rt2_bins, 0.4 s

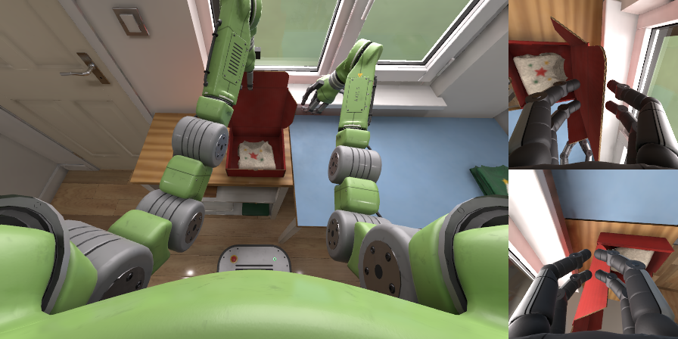R 668 -215 239, 25 34 -91, -97 3 -25, 4, tips 18 -10 147, 18 10 146, -18 10 146, -18 -10 146. L 691 30 347, 35 0 -94, 94 -3 35, 39, tips 19 28 147, 18 -28 146, -18 -28 146, -18 28 146. Base. Head 0 62. Camera 100 -1 775, 47 0 -88, 0 -100 0

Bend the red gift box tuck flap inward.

0 128 128 126 128 128 129 247 128 128 128 128 128 128 128 128 128 128 128 128 128 128 125 128 129 128 175 128 128 128 128 128 128 128 128 128 128 128 128 128 128 128 128 128
